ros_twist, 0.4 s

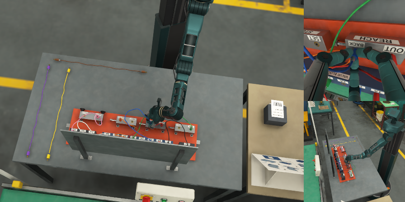R 454 -365 66, 2 -32 -95, 84 52 -16, 8, tips 0 -12 153, 11 6 152, -11 6 153. Base. Camera 1017 -678 1927, -34 18 -92, 34 94 6

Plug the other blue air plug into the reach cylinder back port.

twist: {linear: {x: 0.000, y: 0.001, z: -0.006}, angular: {x: 0.00, y: 0.00, z: 0.00}}
gripper: {position: 0.025}
thumb: {thumb_x: 0.000, thumb_y: 0.000, thumb_z: 0.000}
index: {index_x: 0.000, index_y: 0.000, index_z: 0.000}
middle: {middle_x: 0.000, middle_y: 0.000, middle_z: 0.000}
cmd_vel: {linear: {x: 0.000, y: 0.000}, angular: {z: 0.000}}
